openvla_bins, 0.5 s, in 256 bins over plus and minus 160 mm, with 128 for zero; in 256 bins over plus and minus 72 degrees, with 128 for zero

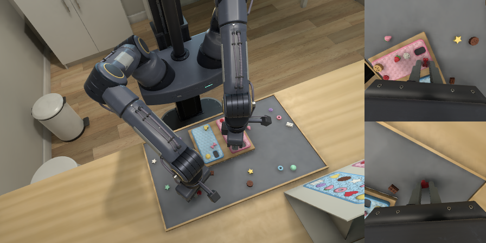R 50 232 820, 16 54 82, -64 69 -33, 17. L 186 76 860, 16 54 82, -18 84 -52, 19. Base. Camera 846, -16 -55 -82

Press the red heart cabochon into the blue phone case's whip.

127 103 114 128 127 126 33 169 140 101 122 107 96 67 128 128 128
